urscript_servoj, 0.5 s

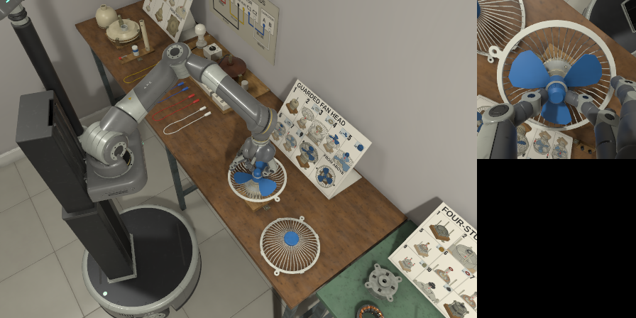R joints -42 73 -91 106 40 105 123, 570 -119 179, 0 0 -100, -77 64 0, 23, tips 0 -24 175, 30 94 176, 0 22 178, -30 95 176. Torso joints 767. Base. Camera 290 -921 1388, 15 58 -80, 97 -25 0
servoj([-0.7272, 1.2710, -1.5902, 1.8435, 0.6984, 1.8273, 2.1518])
rq_move(216)
set_thumb([0.000, -0.024, 0.175])
set_index([0.030, 0.094, 0.176])
set_middle([0.000, 0.022, 0.178])
set_ring([-0.030, 0.095, 0.176])
set_torso([0.767])
set_base([0.000, 0.000, 0.0000])

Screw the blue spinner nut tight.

servoj([-0.7305, 1.2509, -1.6047, 1.8389, 0.6685, 1.8378, 2.1561])
rq_move(199)
set_thumb([0.000, -0.030, 0.176])
set_middle([0.000, 0.028, 0.178])
set_ring([-0.030, 0.096, 0.176])
set_base([0.000, 0.000, -0.0007])
